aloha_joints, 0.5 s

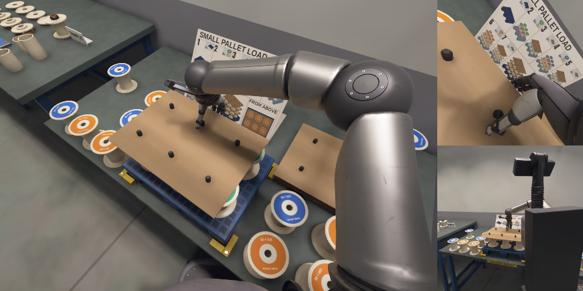R joints 118 6 57 82 -83 -65 100, 542 68 177, -16 18 -97, 88 -42 -22, 81, tips 13 -13 102, 17 91 103, 4 91 104, -10 92 101. Torso joints 713. Base. Camera 123 4 634, 57 4 -82, 7 -100 0
[2.053, 0.109, 1.003, 1.439, -1.446, -1.136, 1.740, 1.00, 0.013, -0.013, 0.102, 0.017, 0.091, 0.103, 0.004, 0.091, 0.104, -0.010, 0.092, 0.101, 0.713, 0.000, 0.000, 0.000]

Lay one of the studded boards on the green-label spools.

[2.051, 0.107, 1.001, 1.440, -1.447, -1.134, 1.744, 0.88, 0.013, -0.002, 0.105, 0.017, 0.080, 0.105, 0.004, 0.079, 0.105, -0.010, 0.081, 0.102, 0.713, 0.000, 0.000, 0.000]
